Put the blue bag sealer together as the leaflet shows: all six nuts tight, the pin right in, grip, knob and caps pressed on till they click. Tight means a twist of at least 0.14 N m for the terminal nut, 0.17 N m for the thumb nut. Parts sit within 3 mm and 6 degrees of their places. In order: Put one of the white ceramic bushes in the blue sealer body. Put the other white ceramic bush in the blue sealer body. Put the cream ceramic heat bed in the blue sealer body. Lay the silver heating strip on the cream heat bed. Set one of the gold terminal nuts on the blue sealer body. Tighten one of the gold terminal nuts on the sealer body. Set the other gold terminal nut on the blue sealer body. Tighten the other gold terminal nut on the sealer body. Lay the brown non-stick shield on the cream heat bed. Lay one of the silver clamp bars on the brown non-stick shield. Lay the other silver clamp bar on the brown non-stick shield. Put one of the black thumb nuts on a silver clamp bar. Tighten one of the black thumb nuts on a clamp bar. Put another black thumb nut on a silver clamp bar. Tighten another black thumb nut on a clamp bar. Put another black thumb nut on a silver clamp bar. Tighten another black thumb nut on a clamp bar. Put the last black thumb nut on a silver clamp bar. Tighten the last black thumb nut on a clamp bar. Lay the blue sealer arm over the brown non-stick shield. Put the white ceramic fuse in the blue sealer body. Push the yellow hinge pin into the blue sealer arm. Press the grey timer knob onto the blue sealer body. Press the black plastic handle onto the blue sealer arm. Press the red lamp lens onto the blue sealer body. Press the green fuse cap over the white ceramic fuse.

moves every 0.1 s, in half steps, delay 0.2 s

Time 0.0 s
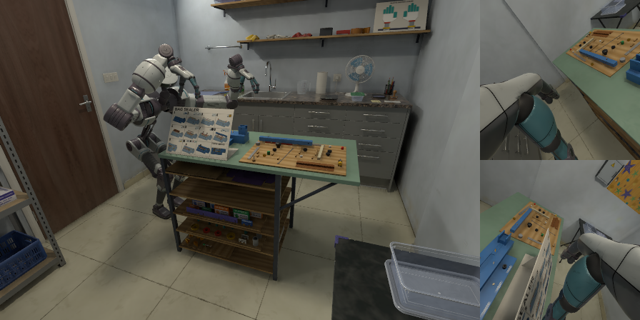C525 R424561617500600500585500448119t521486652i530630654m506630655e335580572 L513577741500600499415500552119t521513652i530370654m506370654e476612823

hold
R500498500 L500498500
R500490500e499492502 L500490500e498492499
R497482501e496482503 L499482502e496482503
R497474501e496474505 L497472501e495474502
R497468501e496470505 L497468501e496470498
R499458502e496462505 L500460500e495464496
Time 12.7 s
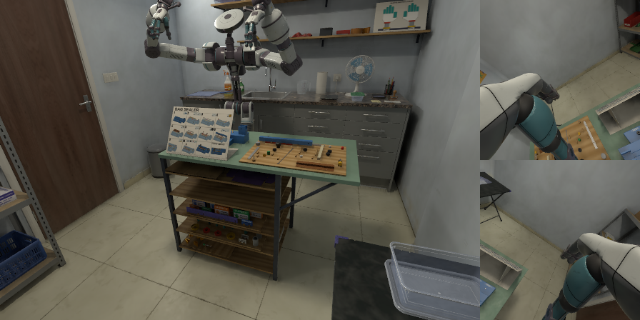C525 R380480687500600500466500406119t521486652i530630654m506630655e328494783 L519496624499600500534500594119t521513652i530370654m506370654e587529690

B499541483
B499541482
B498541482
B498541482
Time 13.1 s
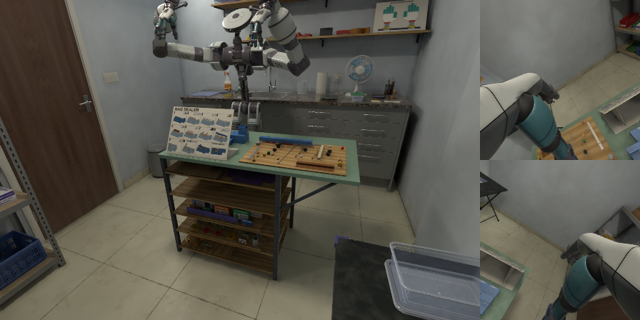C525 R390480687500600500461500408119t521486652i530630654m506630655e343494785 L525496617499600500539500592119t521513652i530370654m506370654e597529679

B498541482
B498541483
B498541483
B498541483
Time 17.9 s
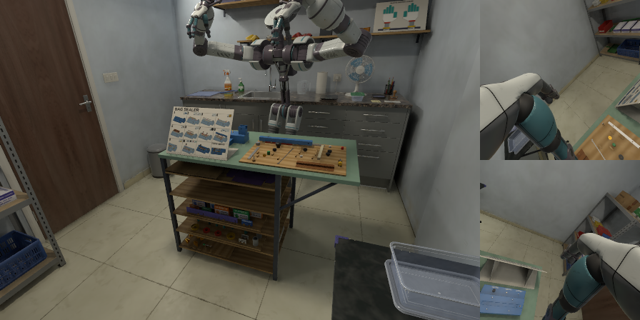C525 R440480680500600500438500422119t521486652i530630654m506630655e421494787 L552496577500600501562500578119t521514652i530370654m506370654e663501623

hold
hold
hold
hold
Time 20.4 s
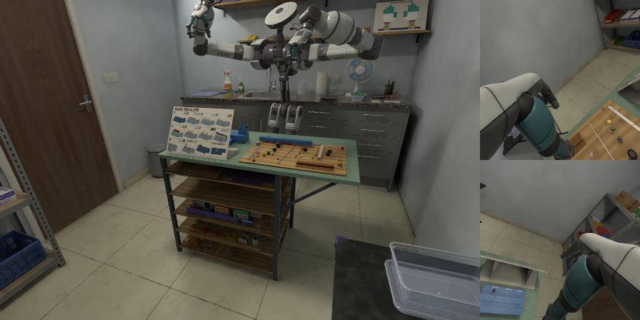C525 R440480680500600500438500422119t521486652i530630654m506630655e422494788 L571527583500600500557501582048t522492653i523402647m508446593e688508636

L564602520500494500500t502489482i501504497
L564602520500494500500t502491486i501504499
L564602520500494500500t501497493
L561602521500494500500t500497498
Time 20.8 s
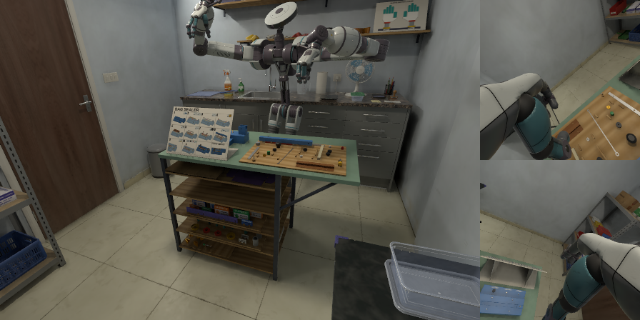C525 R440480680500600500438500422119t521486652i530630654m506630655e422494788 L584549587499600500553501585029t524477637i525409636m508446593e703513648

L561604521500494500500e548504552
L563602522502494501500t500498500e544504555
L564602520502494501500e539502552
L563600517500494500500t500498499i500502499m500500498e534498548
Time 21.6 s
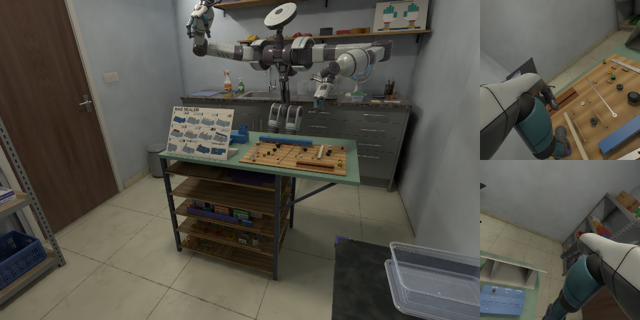C525 R440480680500600500438500422119t521486652i530630654m506630655e421494787 L611593595499600500545500589022t524472633i525412635m508446592e722513670

L562602519498494499500e511500519
L561600521500494500500e507502512
L557592519500494500500e506504510
L551582518500494500500
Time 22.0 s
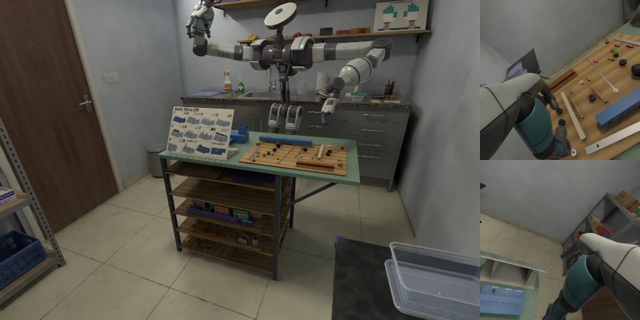C525 R440480680500600500438500422119t521486652i530630654m506630655e421494787 L624615599500600499541501591023t524472633i525412635m508446593e725512675

L537560511500496500500
L522536506
L509518504
L504506502
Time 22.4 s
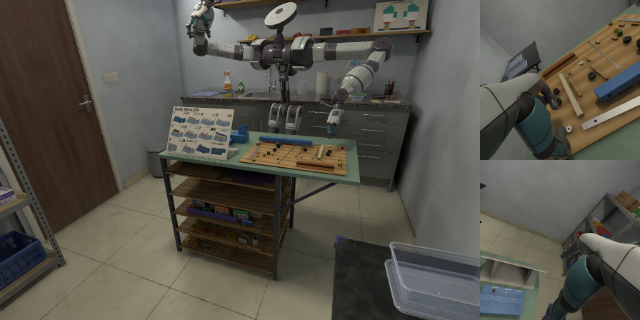C525 R440480680500600500438500422119t521486652i530630654m506630655e421494787 L633630602499600500537501593023t524472633i525412635m508446593e726513677

hold
hold
L501516498t500498500i500502500
L502532496501498498500t500495500i500505500
L502548496i500505500
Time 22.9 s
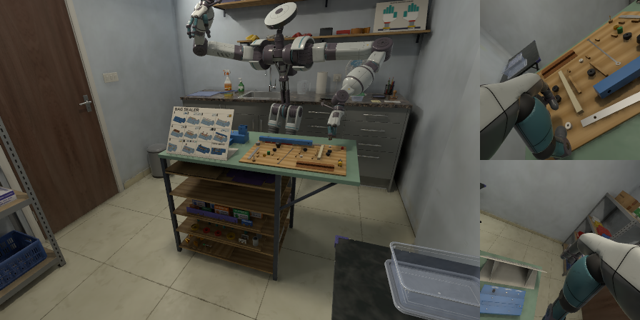C525 R440480680500600500438500422119t521486652i530630654m506630655e421494787 L634632602500600500537501593023t524472633i525412635m508446593e726513676

L500556496500500500500i501505500
L502548496t500498500i501505500
L501532498i501505500
L500516500t500498500i500505500
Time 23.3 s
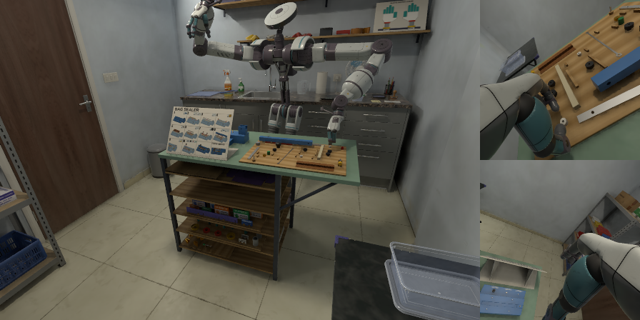C525 R440480680500600500438500422119t521486652i530630654m506630655e421494787 L634641602500600500537500593016t524467633i526417635m508446593e722515671

L499504502t500497500i500505500
Lt500496500i501505500
Lt500496500i501505500
Lt500497500i501505500
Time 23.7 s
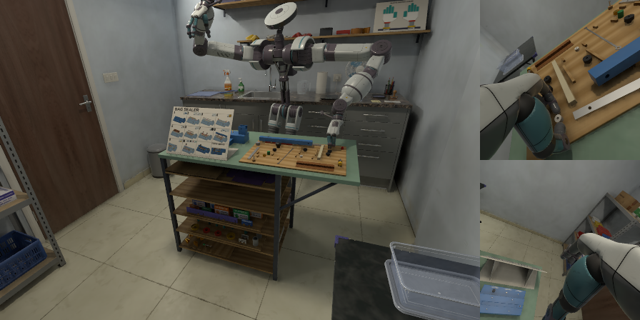C525 R440480680500600500438500422119t521486652i530630654m506630655e421494787 L634645601500600500537500593010t524465634i526423636m508446593e721517668

Lt500496500i500505500
Lt500499500i500501500
Lt500499499i500502499m500500499
Lt501497497i501503497m500500497
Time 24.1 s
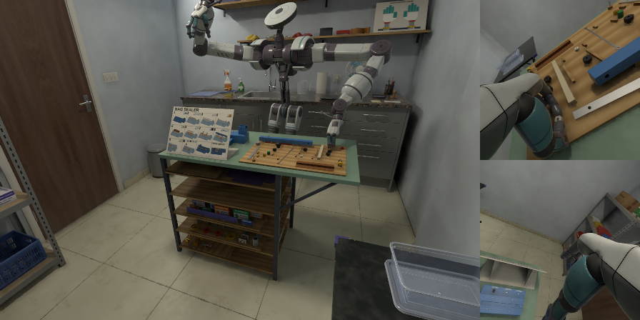C525 R440480680500600500438500422119t521486652i530630654m506630655e421494787 L634645601500600500537500593003t524461634i527429636m508446593e721516668

Lt501495497i501505497m500501496
Lm500500496
Lt500495499i501506498m500500496
Lt500497500i501504499m500500496
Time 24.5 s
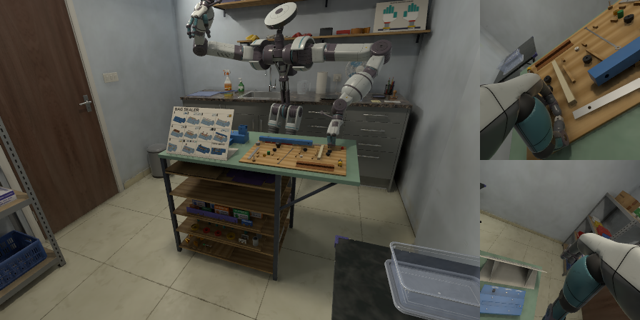C525 R440480680500600500438500422119t521486652i530630654m506630655e421494787 L634645601500600500537500593002t525460632i527429635m508446590e721516668

Lt499498500i500503499m500500496
Lm500500496
L500498500t500498499m500499498
L500480500
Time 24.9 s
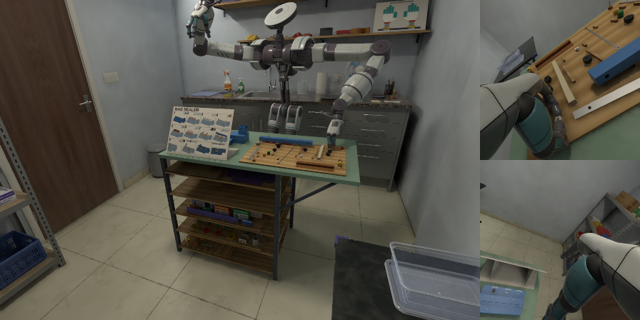C525 R440480680500600500438500422119t521486652i530630654m506630655e421494787 L634645601500600500537500593002t524461633i527430636m509446584e721516668

L496460500
L469448509500502500500
L438448523500504500500e500504500
L408458533500506500500t501497499m500500501e483512476
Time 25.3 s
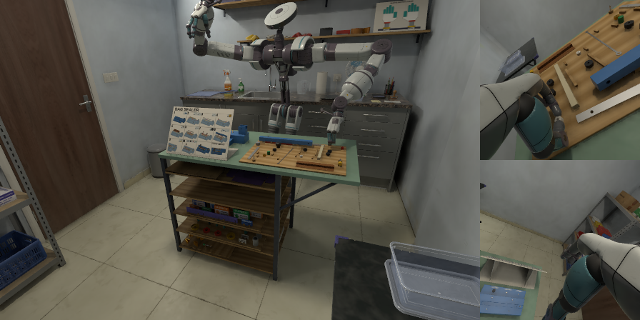C525 R440480680500600500438500422119t521486652i530630654m506630655e421494787 L633640601500600500537500593003t524461633i527430636m509445583e722515671

L389472535500508500500i501504498m501500500e468516451
L382484540503510499500t501496499m500500499e455520438
L380478537500510500500i501505497m500499497
L381480542500508500500t500495498
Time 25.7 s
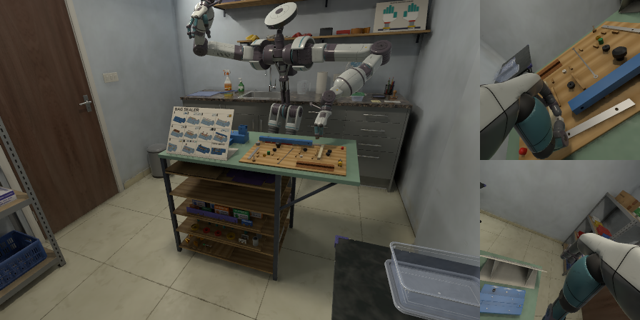C525 R440480680500600500438500422119t521486652i530630654m506630655e421494787 L613632609500600500542500591003t524461633i527430636m509445583e719517666

L383480543500508500500t500494498i501506497m500500497
L382478540500508500500m500500498
L382480540500508500500
L382480540500510500500i501507497e407518426
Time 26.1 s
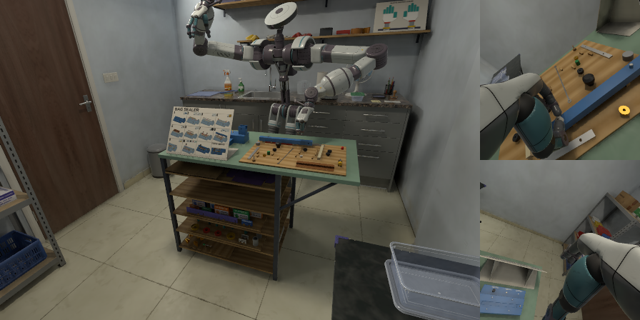C525 R440480680500600500438500422119t521486652i530630654m506630655e421494787 L588627618500600500547500588002t524460633i527430636m509444580e707521651

L382480540502510501500e399516428
L382478540500508500500e393516432
L382478540500508500500e388516438
L383480543499508502500e383512443
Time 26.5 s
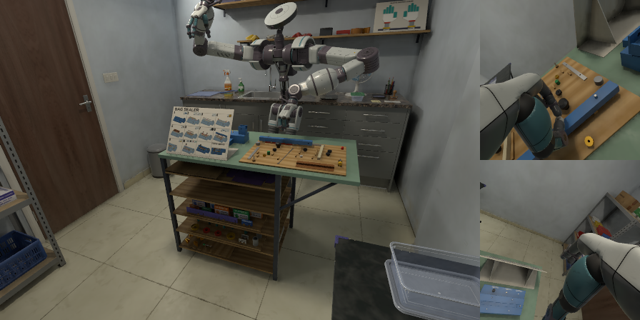C525 R440480680500600500438500422119t521486652i530630654m506630655e421494787 L563623626500600500553500585002t524460633i527430636m509444579e687525635

L384482541500508500500e378512449
L383480543500510500500e376510457
L380476539499510502500e375506465
L382480540499508502500e374506471
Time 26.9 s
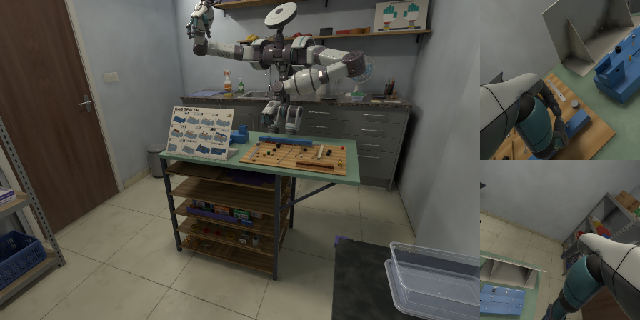C525 R440480680500600500438500422119t521486652i530630654m506630655e421494787 L538619635501600500558500582002t524460633i527430636m509444579e662529623

L384480541500508500500i501506496e375506479
L384478541500510500500t501497499i501504497e376502486
L384480541500510500500m500500502e377500493
L384480541499508502500i501504498m500501503e379500501
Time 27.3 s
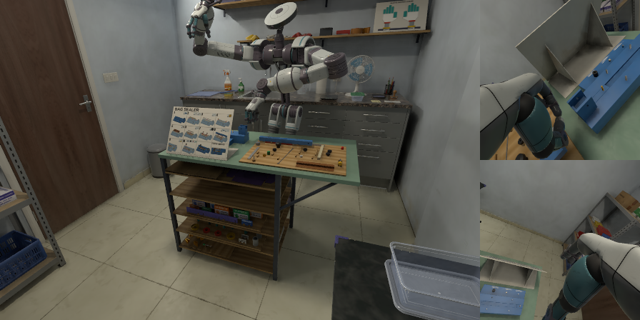C525 R440480680500600500438500422119t521486652i530630654m506630655e421494787 L513614644500600500563500578002t524460633i527430636m509444579e634530617

L382476540499508502500m500501503e380498508
L384478541500508500500t500496499e384498514
L383480543502508501500t500497500e387498518
L382478540501508503500t500496499i501505497e390494524
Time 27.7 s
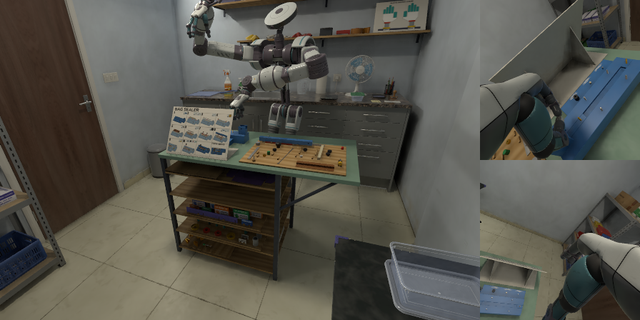C525 R440480680500600500438500422119t521486652i530630654m506630655e421494787 L488610653501600500568500574002t525460633i527430636m509445582e608529617

L384480541499510502500m500500499e392496529
L384478541499510502500t500495498i501506497m500499498e396496534
L384480541499508502500m500499497e398496539
L385486539499508502500t500494497i501507496e400500545
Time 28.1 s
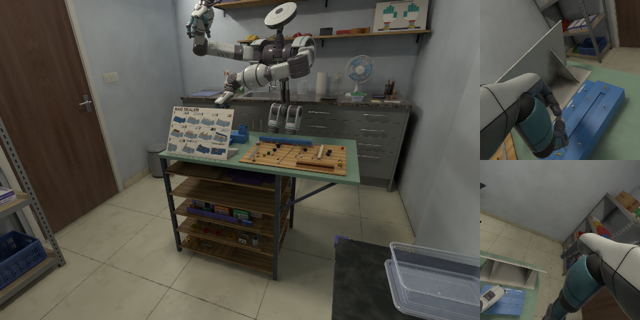C525 R440480680500600500438500422119t521486652i530630654m506630655e421494787 L463605662501600500572499569002t525460634i527430636m509445582e584528622

L385496539498508504500e405504549
L395530537499508502500e414522553
L412560530499506502500t500494498e427540553
L441582520e453552541
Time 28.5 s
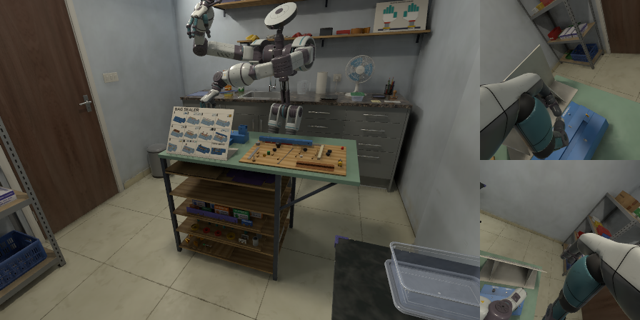C525 R440480680500600500438500422119t521486652i530630654m506630655e421494787 L439604671501600500576499564003t524460634i527430636m509444579e561528632

L471590510498502504500e478554527
L493574501e495544515
L501550498e504530506
L504524497e506514501
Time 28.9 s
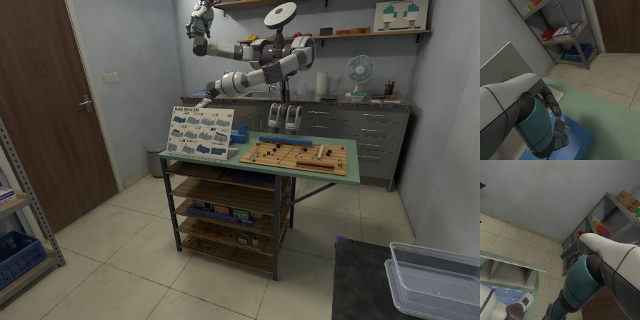C525 R440480680500600500438500422119t521486652i530630654m506630655e421494787 L427621675501600500578499562003t524460634i527430636m509444579e549537642

Lt500496498i501505497
Lt500497499i501504498m500500501
Lm500501502
Lm500501503
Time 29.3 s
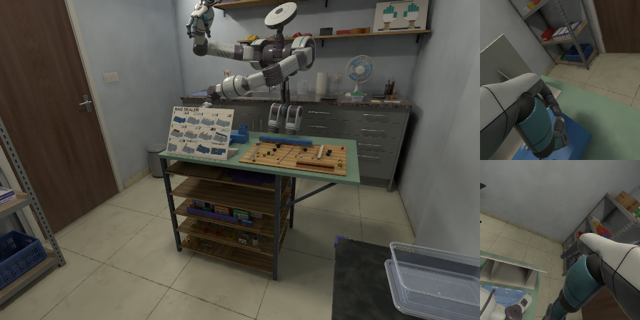C525 R440480680500600500438500422119t521486652i530630654m506630655e421494787 L427625675500600500578500563003t524460634i527430636m509444579e549541643

hold
L501502498497500501500
L501502498493500505500
L503504499487500509500m500500502
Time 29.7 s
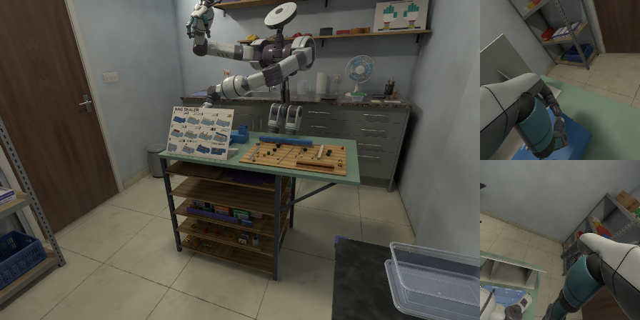C525 R440480680500600500438500422119t521486652i530630654m506630655e421494787 L427625675500600499578500563002t524460634i527430636m509445582e549541643

L504504497481500511500
L504504497479500510500m500500501
L502504496485500508500
L500502500490500506500
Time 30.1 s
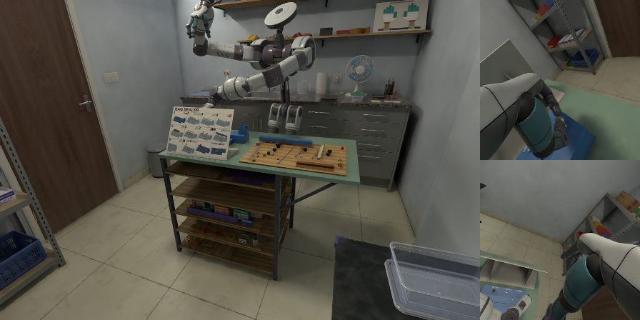C525 R440480680500600500438500422119t521486652i530630654m506630655e421494787 L428626674494599489578512562002t524460634i527430636m509445584e550542643

hold
hold
hold
hold
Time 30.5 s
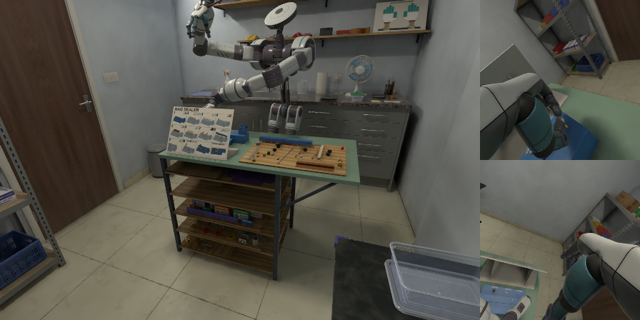C525 R440480680500600500438500422119t521486652i530630654m506630655e421494787 L428626673490598483577519561002t524460634i527430636m509445584e550543643

Le497492501
L503502499
L501504498
L502510501
L500510500
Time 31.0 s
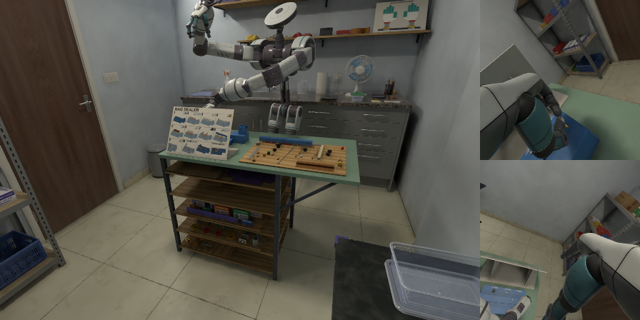C525 R440480680500600500438500422119t521486652i530630654m506630655e421494787 L428626673490598483577519561002t524460634i527430636m509445584e549542643

L500510500
L500510500
L500510500
L500510500
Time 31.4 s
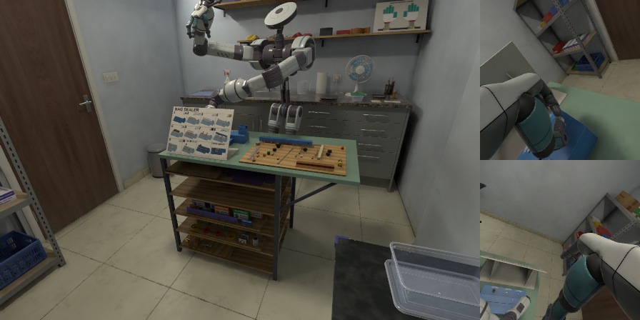C525 R440480680500600500438500422119t521486652i530630654m506630655e421494787 L428628673490598483577518561002t524460634i527430636m509445584e549544644

L500510500
L500510500
L500510500
L500510500
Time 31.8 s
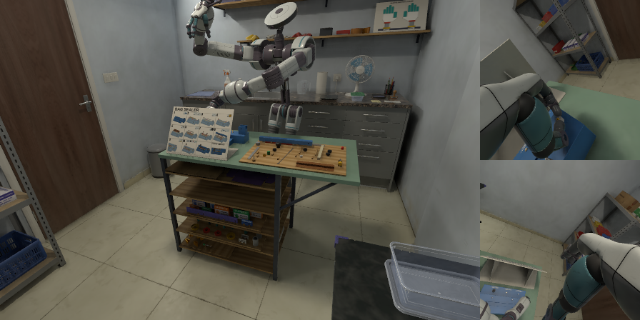C525 R440480680500600500438500422119t521486652i530630654m506630655e421494787 L428631673490598483577518561002t524460634i527430636m509445584e549545644

hold
hold
Lt500498499i500503498
L500502500t500499500i500501500
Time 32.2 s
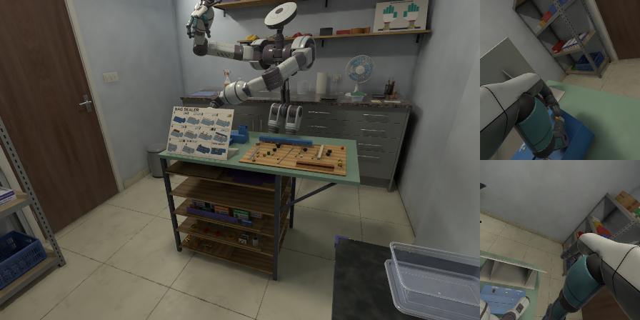C525 R440480680500600500438500422119t521486652i530630654m506630655e421494787 L428632673490598483577519561002t524460634i527430636m509445584e549546645

Lt500501500i500499500
hold
Lt500501500i500499500
Lt500502500i500498500
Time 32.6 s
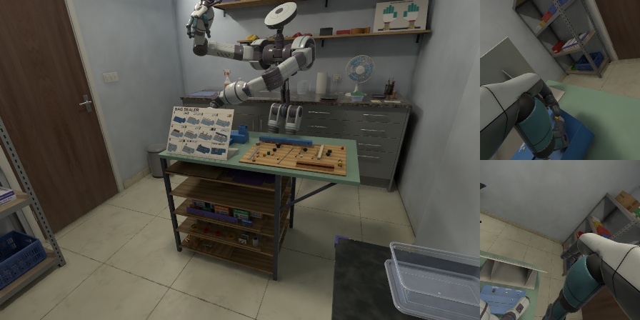C525 R440480680500600500438500422119t521486652i530630654m506630655e421494787 L428632673490598483577518561003t524461634i527430636m509445584e550546645

Lt500504500i500496500
Lt500508501i499491499m500500503
Lt500511500i498489500m500500506
Lt500513500i498488500m500500507
Lt500513500i499491500m500500505
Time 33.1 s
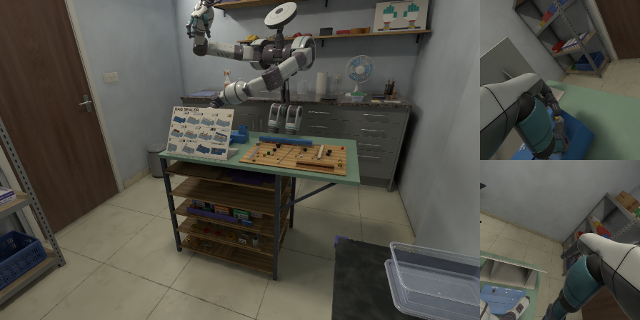C525 R440480680500600500438500422119t521486652i530630654m506630655e421494787 L428632673490598483577518561012t524467634i527423635m509446586e550547645

Lt500509500m500500503
L500500500t501506500
L500482500t501503500e497484496
L503460499t502501500e501470489
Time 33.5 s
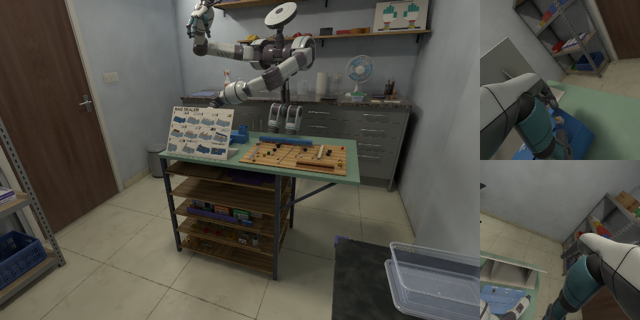C525 R440480680500600500438500422119t521486652i530630654m506630655e421494787 L428632673490598483577518561030t524479633i525412635m509446592e549546645

L507426495t500496501e508454479
L520408487500498500500t500493501e519446471
L544410468501496498500t499493500e544444457
L569428449504496497500t499495500e569452445
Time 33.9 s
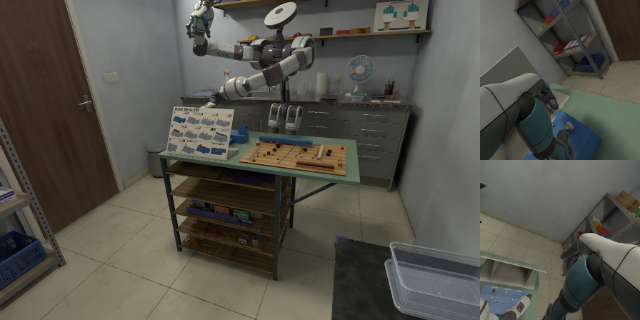C525 R440480680500600500438500422119t521486652i530630654m506630655e421494787 L429621672490598483577519561029t525478633i525411635m509446592e550541642

L590464435504494497500m500500501e589470441
L601494430504494497500e598486446
L605512427504494497500e604496451
L605518427505494498500e607498455
